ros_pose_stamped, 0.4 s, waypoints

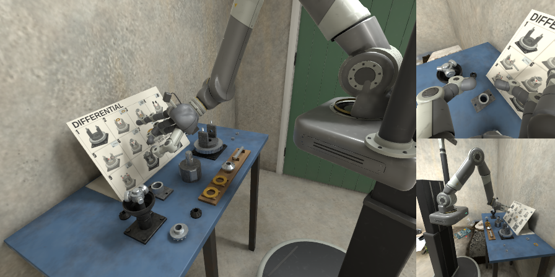R 439 466 183, 22 84 -50, 97 -23 3, 35, tips 0 -30 158, 30 125 157, 0 28 160, -30 123 159. Base. Camera -151 677 520, 71 -52 -47, -62 -78 -7
pose: {position: {x: 0.4387, y: 0.4663, z: 0.1828}, orientation: {x: -0.676, y: -0.543, z: -0.401, w: 0.296}}
gripper: {position: 0.0348}
thumb: {thumb_x: 0.0000, thumb_y: -0.0303, thumb_z: 0.1575}
index: {index_x: 0.0303, index_y: 0.1247, index_z: 0.1566}
middle: {middle_x: 0.0000, middle_y: 0.0278, middle_z: 0.1604}
ring: {ring_x: -0.0303, ring_y: 0.1228, ring_z: 0.1588}
base: {forward: 0.0000, left: 0.0000, turn_left: 0.000}

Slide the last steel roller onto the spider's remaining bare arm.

pose: {position: {x: 0.5144, y: 0.3705, z: 0.1696}, orientation: {x: -0.810, y: -0.436, z: -0.356, w: 0.165}}
gripper: {position: 0.0351}
thumb: {thumb_x: 0.0000, thumb_y: -0.0308, thumb_z: 0.1576}
index: {index_x: 0.0303, index_y: 0.1248, index_z: 0.1565}
middle: {middle_x: 0.0000, middle_y: 0.0284, middle_z: 0.1603}
ring: {ring_x: -0.0303, ring_y: 0.1245, ring_z: 0.1572}
base: {forward: 0.0002, left: 0.0000, turn_left: 0.000}
